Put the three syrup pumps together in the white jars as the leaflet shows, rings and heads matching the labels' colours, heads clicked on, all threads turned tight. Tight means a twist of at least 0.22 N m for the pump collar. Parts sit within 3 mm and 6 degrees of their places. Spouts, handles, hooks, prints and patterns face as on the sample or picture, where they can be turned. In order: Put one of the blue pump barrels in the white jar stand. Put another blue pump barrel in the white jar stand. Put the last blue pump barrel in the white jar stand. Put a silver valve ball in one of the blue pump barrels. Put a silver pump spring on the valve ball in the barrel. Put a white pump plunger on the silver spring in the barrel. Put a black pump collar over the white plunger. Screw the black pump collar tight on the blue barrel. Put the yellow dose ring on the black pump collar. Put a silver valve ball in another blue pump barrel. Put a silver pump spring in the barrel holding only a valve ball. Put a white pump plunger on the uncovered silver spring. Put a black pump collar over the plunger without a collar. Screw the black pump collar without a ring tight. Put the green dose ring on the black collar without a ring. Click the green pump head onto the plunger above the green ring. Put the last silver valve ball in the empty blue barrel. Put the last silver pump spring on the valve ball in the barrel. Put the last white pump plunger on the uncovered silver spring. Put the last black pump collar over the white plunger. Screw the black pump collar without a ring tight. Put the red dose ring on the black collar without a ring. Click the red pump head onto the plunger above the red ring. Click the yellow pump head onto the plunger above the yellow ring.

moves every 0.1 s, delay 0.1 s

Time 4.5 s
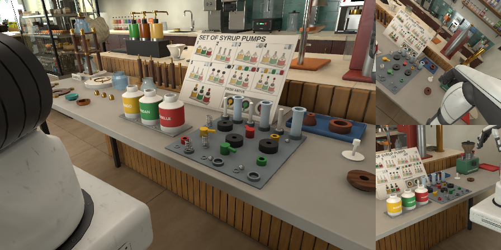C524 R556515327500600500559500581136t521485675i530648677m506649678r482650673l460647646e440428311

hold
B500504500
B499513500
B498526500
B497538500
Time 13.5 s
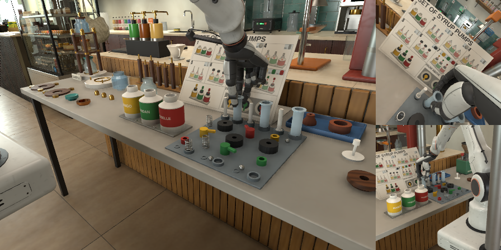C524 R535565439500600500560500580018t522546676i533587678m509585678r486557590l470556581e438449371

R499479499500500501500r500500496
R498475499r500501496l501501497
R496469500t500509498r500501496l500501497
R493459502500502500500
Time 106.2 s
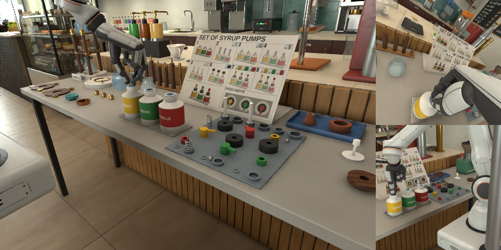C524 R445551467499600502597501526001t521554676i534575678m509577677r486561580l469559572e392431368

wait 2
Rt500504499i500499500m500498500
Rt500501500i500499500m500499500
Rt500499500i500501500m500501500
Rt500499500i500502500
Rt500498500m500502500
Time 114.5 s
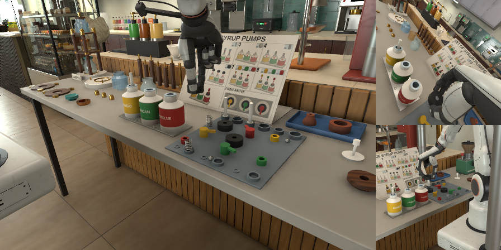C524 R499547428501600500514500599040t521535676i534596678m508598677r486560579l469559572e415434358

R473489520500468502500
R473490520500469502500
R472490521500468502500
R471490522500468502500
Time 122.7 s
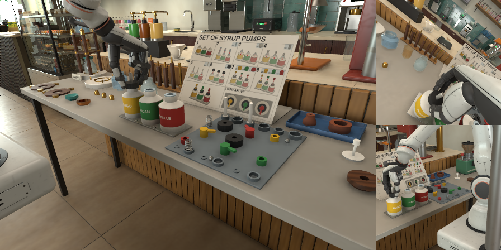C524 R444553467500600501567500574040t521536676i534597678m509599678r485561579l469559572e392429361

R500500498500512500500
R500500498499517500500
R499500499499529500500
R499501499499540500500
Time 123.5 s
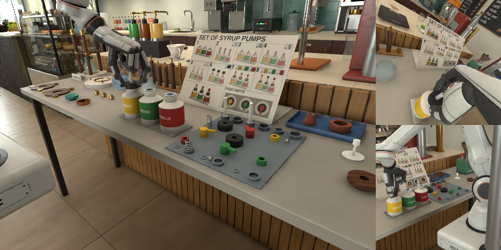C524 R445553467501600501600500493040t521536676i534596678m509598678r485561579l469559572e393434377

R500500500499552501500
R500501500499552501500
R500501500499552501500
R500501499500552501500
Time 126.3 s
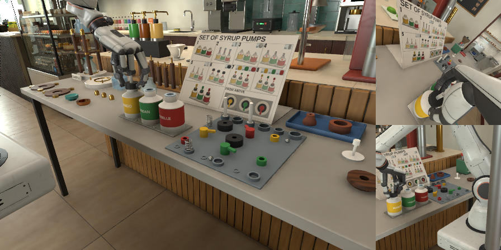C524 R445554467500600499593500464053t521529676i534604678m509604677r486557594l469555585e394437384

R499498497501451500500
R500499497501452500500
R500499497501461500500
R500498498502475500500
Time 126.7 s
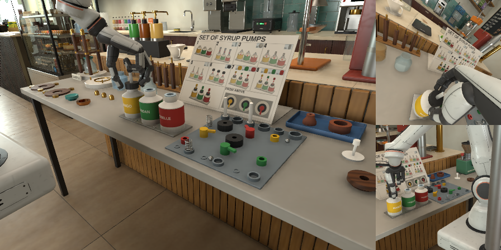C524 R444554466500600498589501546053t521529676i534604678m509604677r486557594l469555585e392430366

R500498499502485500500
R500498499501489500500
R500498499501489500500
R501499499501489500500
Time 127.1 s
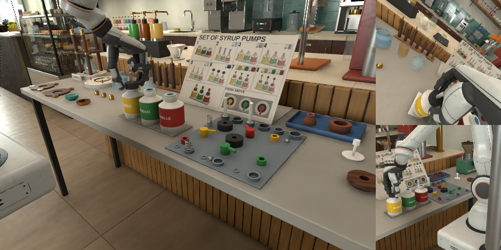C524 R444554466500600499572500570053t521529676i534604678m509604677r486557594l469555585e392429362

R501500499500489501500
R500499499500489501500
R500499499501489500500
R501499499501489500500
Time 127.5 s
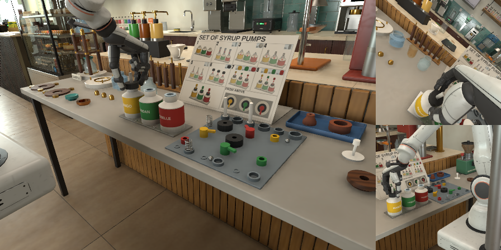C524 R444554466500600499559501581053t521529676i534604678m509604677r486557594l469555585e393429361

R501499499500489500500
R500499499500490500500
R499500499500490500500
R500500499500490501500
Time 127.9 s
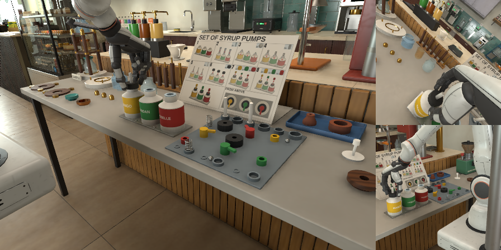C524 R445554466500600500545500590053t521529676i534604678m509604677r486557594l469555585e394429360

R500500499500490501500
R500499499501490500500
R500498499501490500500
R500498499500490500500
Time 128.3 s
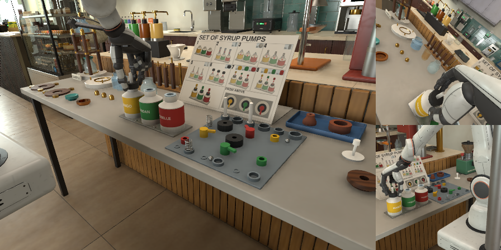C524 R445554466500600500531500595053t521529676i534604678m509604677r486557594l469555585e395430361

R501499499500490500500
R501500499500487501500
R500500499500481501500
R501499500501475500500
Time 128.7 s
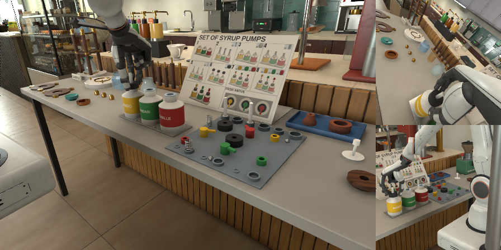C524 R445554466500600500514500599053t521529676i534604678m509604677r486557594l469555585e398430363

R501499499501473500500
R501500499500469501500
R501500499499460501500
R501500500499452501500
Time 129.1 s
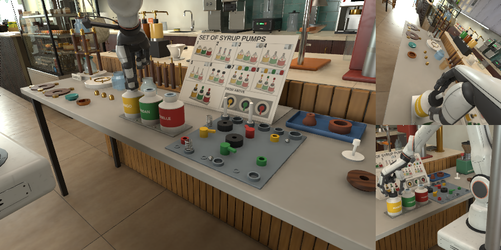C524 R445553466501600501473500596053t521529676i534604678m509604677r486557594l469555585e404433368

R501501499499449501500
R501501499499451501500t500504500i500495500m500496500
R501501499499460501500
R500500499498472501500t500504500i500495500m500496500
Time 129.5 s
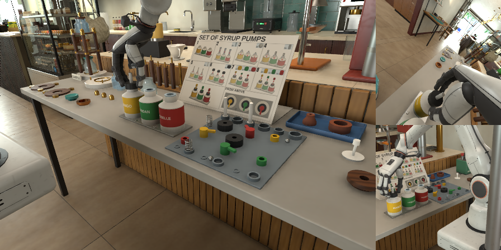C524 R445553467500600501415500552051t521530676i534602678m509603677r486557594l469555585e417442382

R500500498498486501500t500503500i500499500m500496500
R500500498498496500500t500503501m500496501
Rt500503500m500501500
Rt500499500i499499500m500499500
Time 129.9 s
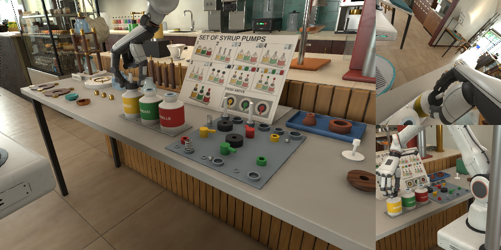C524 R445553467500600501404499529043t521534677i534600678m509599678r486557594l469555585e420446388

R500501498500505500500t500505499i499496499m500497499r500500499l501500499
R500500498500517500500t501510498i499493499m500493498r500500496l501501496
R500499498500530500500t501515497i499492499m500492498
R500499498500542500500r500500496l501501496
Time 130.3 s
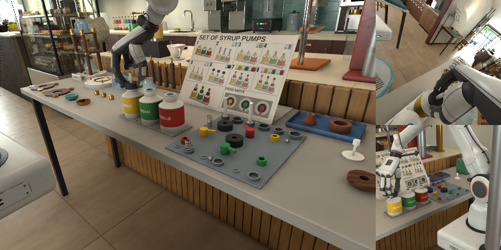C524 R445554467499600500408500539041t521535676i534598678m509598678r486557592l470556583e419445386

R500499498501550499500t502515497i499493498m499492498r500500496l501501496
R499499498501551499500r500501496
R499499497501548499500r500501496l500501497
R499499498501538498500r500501496l500501497
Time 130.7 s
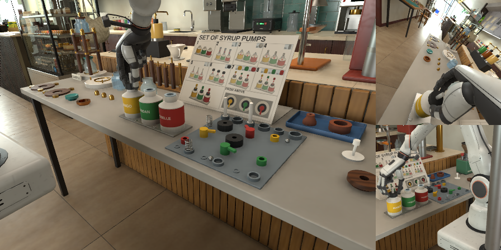C524 R445554467498600499455500589040t521536676i534597678m509597678r486557586l470557578e409435373

R499499498501530498500
R499499498501527498500r500501497l500501497
R500499498500524499500
R499499498500517499500r499502498l500501498
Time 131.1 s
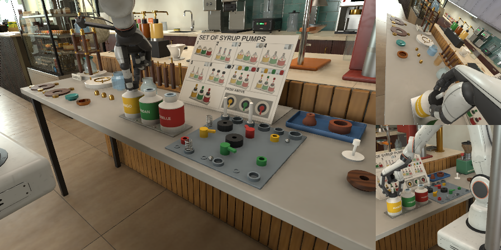C524 R445554466499600500504500600040t521536676i534598678m508597678r486558582l469558574e400431364

R499499498500512499500
R500499498500511499500
R500499498500510499500i499492499r500502498
R499499498500510499500
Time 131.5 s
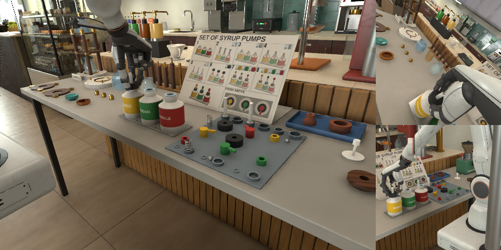C524 R445554466499600500526500597040t522537676i534598678m508598678r486560580l469559573e396430362

R500499498500510499500
R500499499500510500500
R500499499500510500500
R499499498500510500500
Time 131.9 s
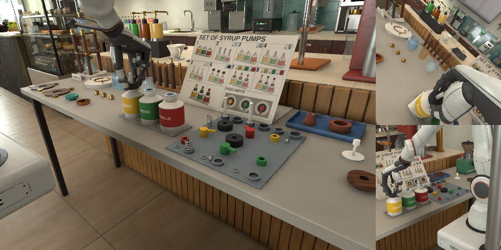C524 R445554466500600500540500592040t522537676i534598678m508598678r486561579l469559572e395430361

R499499499499510499500
R499499499499510500500
R499499499500511500500
R500499498500512500500
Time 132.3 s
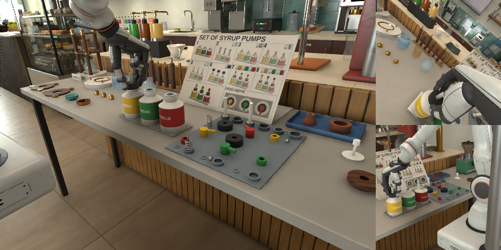C524 R444554466500600500554500584040t521537676i534598678m508598678r486561579l469559572e394429360

R499499499500512500500
R499499499499512500500
R500499499499511499500
R500499499500511499500
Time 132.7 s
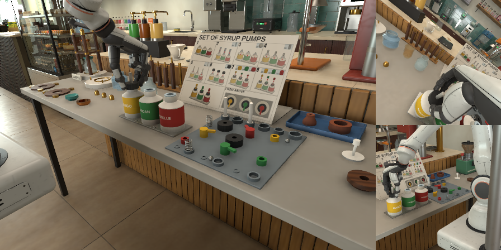C524 R444554466499600500568500574040t521537676i534598678m508598678r486561579l469559572e393429361

R499499499500512500500t500511497i499493498
R499499499499512500500t500514497i499492498
R499499499499524500500
R500499499500538500500
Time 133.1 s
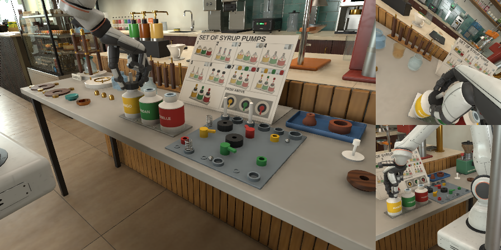C524 R444554467500600500580500561040t521536676i534598678m508598678r486561579l469559572e392430363

R500499500500546500500
R499499500499549500500
R499499500499551500500
R500499500499552500500
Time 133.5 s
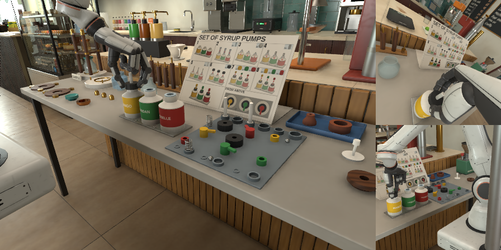C524 R444554467500600501600500501040t520536677i534597678m508597678r486561579l469559572e393433376

R500499500499552501500
R500499500499552501500
R500499499499552501500
R500500499500552501500
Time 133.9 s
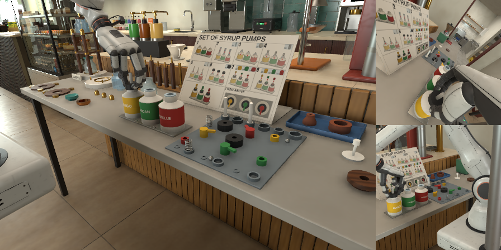C524 R445554467501600500571499429040t520536677i534597678m508597678r486561579l469559572e397444396

R500500499500552502500
R500500499500552502500t503515496
R501500499501553502500
R501500499501552501500
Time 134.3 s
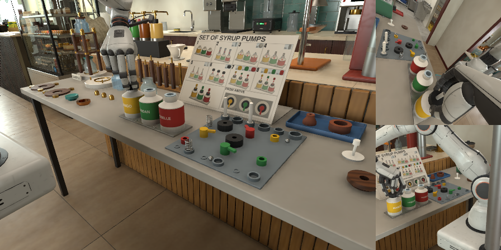C524 R445554467502600499509499400040t520536677i534597678m508597678r486561579l469559572e408457408

R501499499501547502500t501507499i499496499m500496499
R501499499502539502500t499500500i500500501m500500501
R500499499502526501500t500499500i500501500m500501500
R500499499502512501500t500499500i500502500m500502500
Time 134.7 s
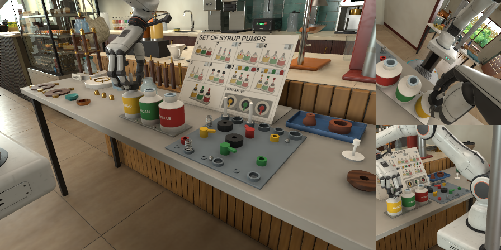C524 R445554467501600498435499424041t520535676i534598678m508598678r486561579l469559572e418461408

Rt501498500i500502499m500502499
Rt501498500i500503500m500503500
R500499500501493501500t501495500i500504500m500504500r500498505l501498504
R500499500500480500500l500498504
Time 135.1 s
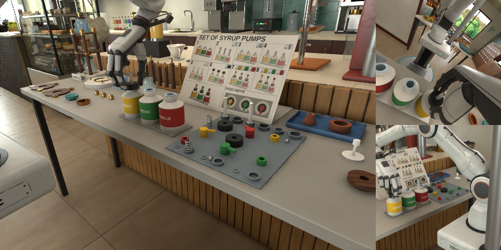C524 R445554467500600499427500431045t520533676i534600678m508600678r486561579l469559572e419461407

R499499499500466500500r500498510l501497508
R498499499500456500500r500498507l500499505
R498499499500450499500m501500500r500500505l500500504
R498499500499447499500r500500503l501500502
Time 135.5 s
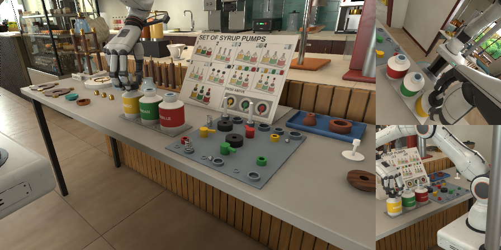C524 R445554467499600500465500406053t521529676i534604678m508604678r486558589l469556580e413460409

R499498499499448499500t501500500r500500503l501500502
R499498499499448499500l501500502
R499498499500447499500r500499502l500500502
R499498499500448499500
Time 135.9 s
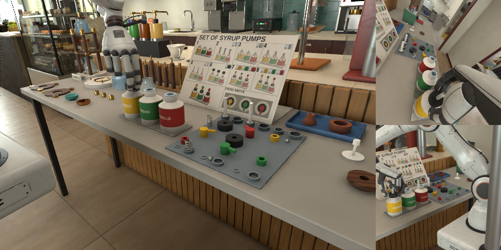C524 R445554467499600500543500410053t521529676i534604678m509604678r486558593l470556583e402450403

R499498498500448499500l500499501
R499498498500448499500
R499499497500448499500
R499499497501449500500
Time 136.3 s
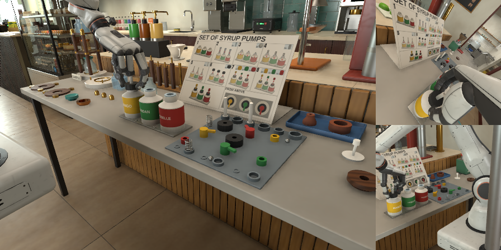C524 R445554467500600499594500467053t522529676i534604678m509604678r486557594l469555584e394438386

R499498498501450500500l501500500
R499498498501452500500
R499499497501457500500
R500498497502471500500
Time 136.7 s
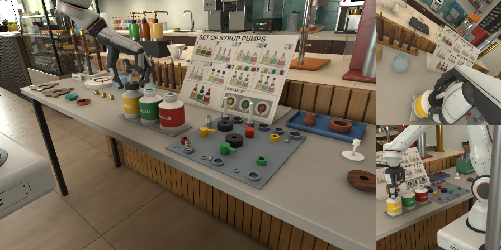C524 R444554467500600498591501541053t522529676i534604678m509604678r486557594l470555584e393431368

R501498499502483500500
R500499499501488500500
R500499499501489500500
R501499498501489501500
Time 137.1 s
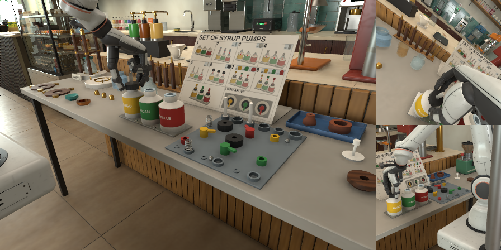C524 R444554466501600499572500569053t522529676i534604678m509604678r486557594l470555584e393430362

R501499499501490501500
R501499499501490500500
R500499499500489500500
R500499499500489500500
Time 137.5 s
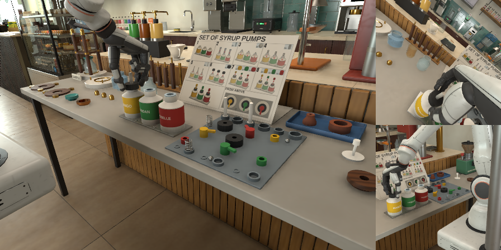C524 R444554466500600500560500580053t522529676i534604678m509604678r486557594l470555584e393429361

R500499499500489500500
R500500498500490500500
R501500499501490501500
R500499499500490501500
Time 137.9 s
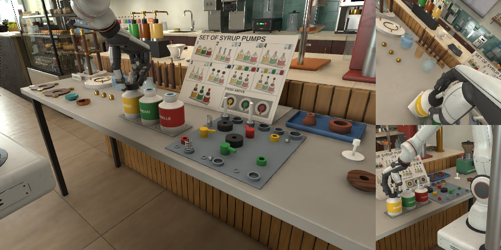C524 R445554466501600499546500589053t522529676i534604678m509604678r486557594l470555584e394429361

R500499499500490500500
R500499499500490500500
R500499499501490500500
R500499500501490501500
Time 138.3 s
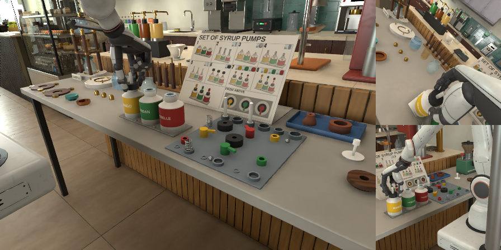C524 R445554466500600499532501595053t522529676i534604678m509604678r486557594l470555584e395430361

R500499500500490501500
R501499499500490500500
R500500498500486500500
R500499499500479500500
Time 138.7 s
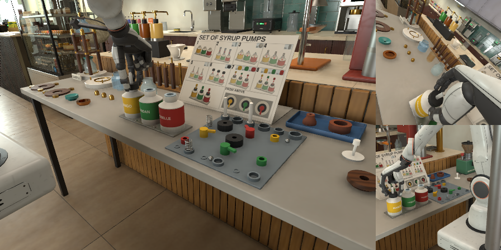C524 R445554466500600500517500599053t522529676i534604678m509604678r486557594l470555584e397430363

R501499500500474500500
R501500499500472501500
R501500499500465501500
R501500499500456501500
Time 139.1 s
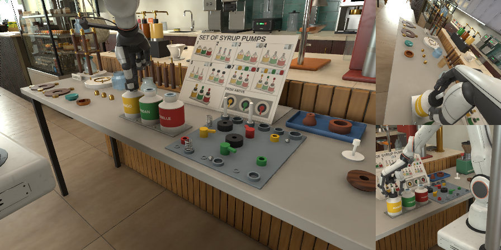C524 R445554466501600500480500598053t522529676i534604678m509604678r486557594l470555584e403432367

R501500500499451501500
R501500499499450501500t500501500i500498500m500498500
R501501499499455501500t500505500i500494500m500494500
R501501499498463501500
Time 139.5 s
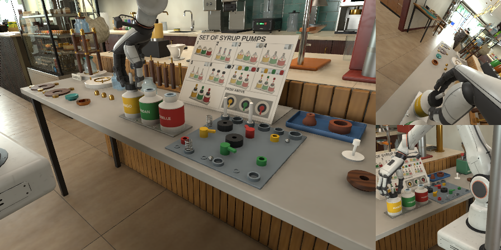C524 R445554467501600501421500561053t522529676i534603678m509603678r486557594l470555584e415440380

R500500499498477501500t500504500i500494500m500494500
Rt500503500i500499499m500499499
Rt499500500i499498499m500499499
Rt500505499i499495499m500496499r500500498l500500499
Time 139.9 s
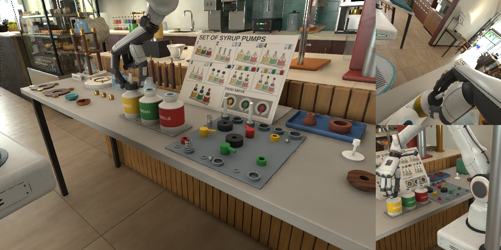C524 R445554467500600501404499529043t522533676i534599679m509597679r486557594l470555584e420447388

Rt501511498i499492499m499493498r500500496l501500496
R500500498499509500500t501514497i499491498m499492497r500500496
R500500498500522500500r500500496l501501496
R500499498500536500500i499491498m500492498r500500496l501501496
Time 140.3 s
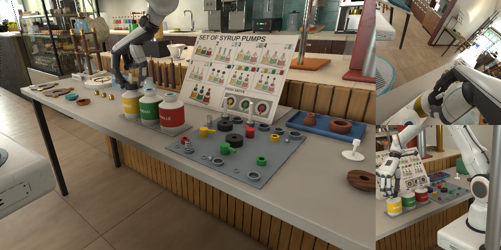C524 R445554467499600500406500534040t521535676i534598678m509597677r486557590l470555581e420446388

R500499497500546499500r500500496
R500499497501550499500t502514497r500501496l500501497
R500499497501551499500r499501496l500501497
R499499497501545499500
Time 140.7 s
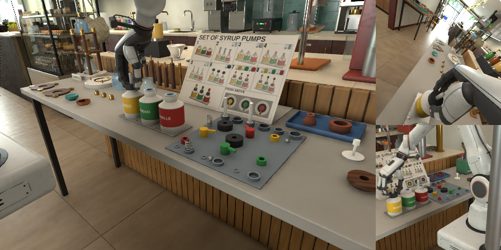C524 R445554467499600499444500583040t521535676i534597678m509596678r487557585l470557577e411437375

R499499497501535498500r499501497l500501497
R499499497501529498500
R499499497500527498500
R499499498500522499500r500502498l500501499
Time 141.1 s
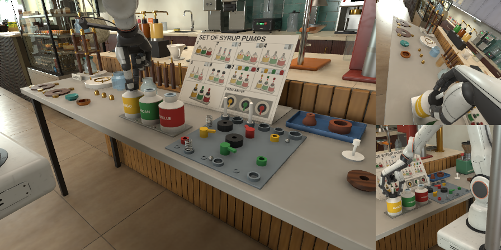C524 R445555467499600500498500600040t521535676i534597678m509596678r486558581l469558573e401431365

R499499498500515499500
R499499498500511499500
R499499498500510499500r499502499
R499499498499510499500
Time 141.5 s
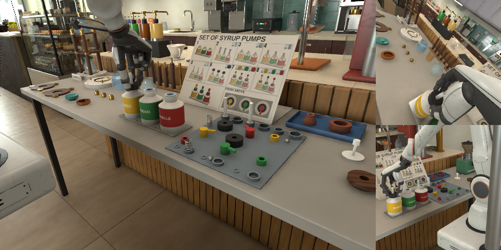C524 R445555467499600500523500597040t521535676i534598678m509597678r486560580l469559572e397430362

R499499498499510500500
R499499498500510500500
R499499497500510500500
R499499498500510500500
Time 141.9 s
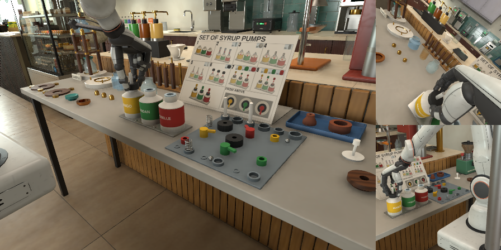C524 R445555467500600500536500593040t521535676i534598678m509597678r485561579l469559572e395430361

R499499498500510500500
R499499498500510500500
R499499498499510500500
R498499498499511500500
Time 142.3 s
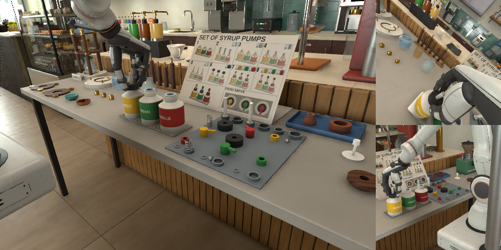C524 R445555467499600501551500586040t521536676i534598678m509597678r485561579l469559572e394429361

R499499498500511499500
R499499498500511499500
R498499498499512500500
R499499499499512500500
